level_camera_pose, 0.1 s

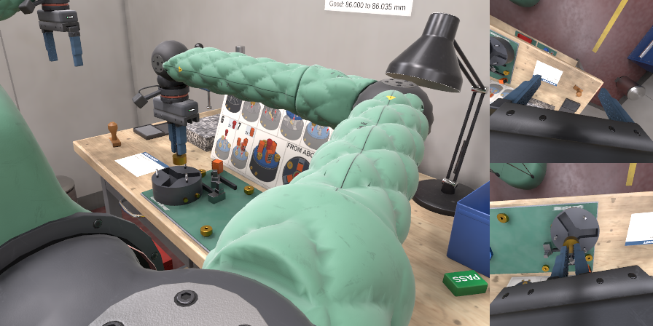R -161 374 908, 1 100 -1, -75 1 66, 12. L -473 193 1085, 0 100 0, -79 0 61, 110. Camera 508, 0 41 91, 100 0 0
R460594477501600499425501566012 L382548521500600500421500561110

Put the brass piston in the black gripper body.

R457600478500600500425501566000
